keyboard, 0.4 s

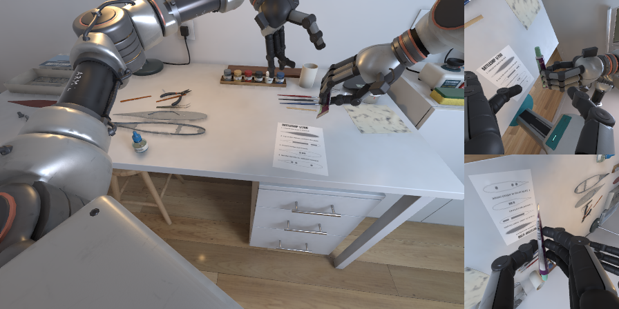R 237 254 449, -50 79 35, -78 -59 21, 6, tips 0 -13 145, 23 9 146, 0 11 147, -23 13 147. L 170 185 522, 62 66 -42, 36 -72 -60, 75, tips 0 53 145, 23 -101 131, 0 -40 142, -23 -101 131. Camera 426, 0 71 70, 100 0 0

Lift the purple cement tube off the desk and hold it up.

R> r1 i15 q24 l11 x6 L> a15 f2 s11 i7 e9 l8 x23 thumb 0 -10 -7 middle 0 7 -4
